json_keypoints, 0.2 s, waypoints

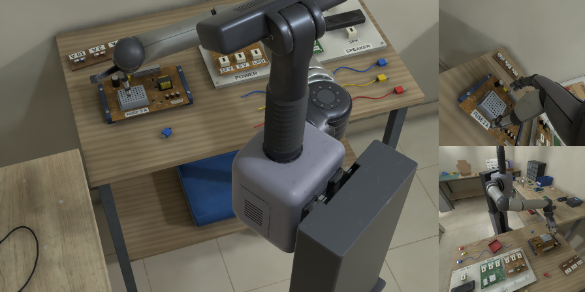R 592 -107 123, 0 0 -100, 85 -53 0, 73, tips 13 -4 104, 20 82 105, 5 83 105, -9 34 55. Base. Camera -347 611 1365, 40 -45 -80, -76 -64 -2
{"arm": {"points": [592.5, -106.9, 242.6, 552.6, -82.4, 122.7, 631.4, -131.7, 122.5], "thumb": [12.8, -3.5, 104.5], "index": [19.6, 81.5, 105.4], "middle": [5.4, 82.5, 105.3], "ring": [-8.6, 34.1, 55.5]}, "base": [0.0, 0.0, 0.000]}

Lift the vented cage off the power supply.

{"arm": {"points": [598.0, -125.0, 204.4, 561.1, -101.8, 84.5, 633.8, -148.2, 84.2], "thumb": [12.8, 1.5, 104.9], "index": [19.6, 78.3, 105.4], "middle": [5.4, 78.6, 105.3], "ring": [-8.3, 33.5, 56.0]}, "base": [0.1, 0.0, 0.000]}
